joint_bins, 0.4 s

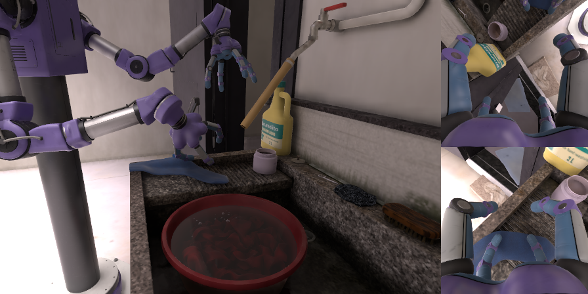R joints 1 13 106 73 -88 110, 592 -172 225, 46 57 -68, 29 -82 -49, 100, tips 0 -60 179, 59 0 179, 0 60 178, -59 0 178. L joints 53 -19 72 63 -149 94, 724 14 453, 16 -28 -95, -94 -32 -7, 195, tips 0 110 179, 110 0 179, 0 -110 179, -110 0 179. Camera 533 -1066 519, 13 94 -31, 99 -13 0

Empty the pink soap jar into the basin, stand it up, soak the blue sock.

129 142 115 166 109 104 130 128 128 128 128 128 128 128 128 128 128 128 128 128 128 128 128 128 128 255 128 128 128 128 128 128 128 128 128 128 128 128
